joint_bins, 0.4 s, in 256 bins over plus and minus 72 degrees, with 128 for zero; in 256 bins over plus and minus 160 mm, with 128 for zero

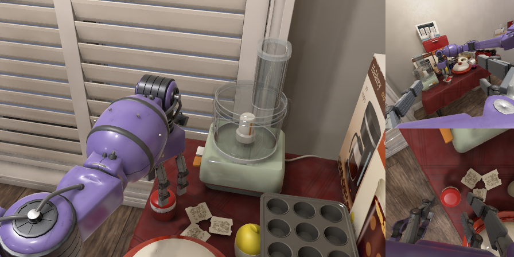R joints 107 64 -56 79 84 -98 -149, 714 -216 843, 2 0 -100, 12 -99 0, 73. L joints 42 49 50 136 -61 75 -20, 434 186 1098, 38 -92 -7, -92 -38 -9, 128. Torso joints 270. Camera 409 -773 1473, 46 66 -59, 83 -55 3

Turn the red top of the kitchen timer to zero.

125 144 135 161 121 136 145 189 128 128 128 128 128 128 128 255 128
